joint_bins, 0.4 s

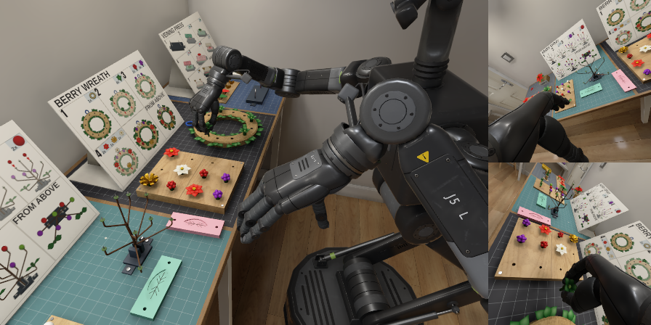R joints 67 44 -38 97 73 -83 -6, 557 -214 103, 0 0 -100, 72 69 0, 7, tips 15 34 124, 23 57 125, 6 56 124, -10 40 58, -21 40 53. L joints 101 77 -50 122 87 -100 43, 401 338 271, 0 0 -100, -100 0 0, 96, tips 15 12 123, 21 -106 124, 4 -106 125, -13 -107 122, -28 -104 102. Torso joints 196. Base. Camera 480 663 633, -4 -80 -61, -100 4 2

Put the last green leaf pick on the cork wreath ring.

119 150 134 110 133 143 115 0 128 128 128 128 128 128 128 128 128 128 129 127 128 129 127 128 128 128 128 128 128 128 255 128 128 128 128 128 128 128 128 128 128 128 128 128 128 128 127 128 128 128
